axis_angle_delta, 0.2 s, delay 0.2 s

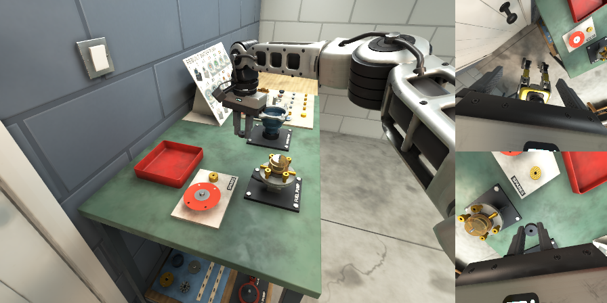R 585 -302 142, 0 0 -100, 87 48 0, 25. L 380 136 457, 0 0 -100, 0 -100 0, 110. Base. Head -25 36. Camera 119 -37 460, 73 -34 -59, -42 -91 0

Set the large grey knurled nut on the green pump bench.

right position: 0.8 0.2 -7.7; rotation: 0.06 -0.07 -1.00 5.4; gripper: 2.1
left position: 0.0 0.0 0.0
base: 0.0 0.0 0.0
